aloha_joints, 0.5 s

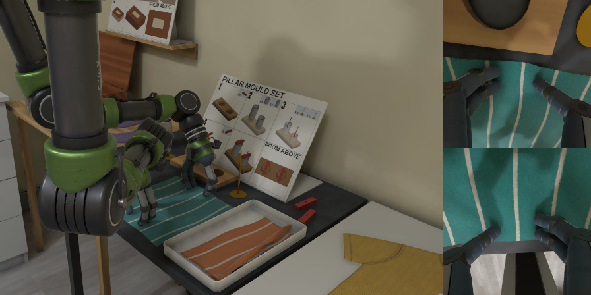R joints -44 -9 98 34 -67 119, 305 71 817, 1 -1 -100, 13 -99 1, 44, tips 0 -31 145, 12 30 146, -12 31 146. L joints -8 8 80 39 -79 100, 516 96 817, 0 1 -100, 13 -99 -1, 44, tips 0 30 145, 12 -32 146, -12 -29 146. Torso joints 715. Base. Camera -129 -767 1394, 59 71 -39, 78 -63 5
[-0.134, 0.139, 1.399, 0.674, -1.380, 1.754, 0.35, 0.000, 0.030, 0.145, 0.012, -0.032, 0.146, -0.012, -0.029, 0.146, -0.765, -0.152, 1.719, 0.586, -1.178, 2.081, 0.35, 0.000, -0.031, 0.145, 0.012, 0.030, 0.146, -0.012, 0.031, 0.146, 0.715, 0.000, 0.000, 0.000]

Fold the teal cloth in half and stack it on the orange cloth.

[-0.119, 0.117, 1.417, 0.661, -1.334, 1.811, 0.09, 0.000, 0.015, 0.142, 0.012, -0.015, 0.144, -0.012, -0.016, 0.144, -0.736, -0.151, 1.714, 0.613, -1.245, 1.981, 0.20, 0.000, -0.026, 0.145, 0.012, 0.025, 0.146, -0.012, 0.026, 0.146, 0.714, 0.000, 0.000, 0.000]
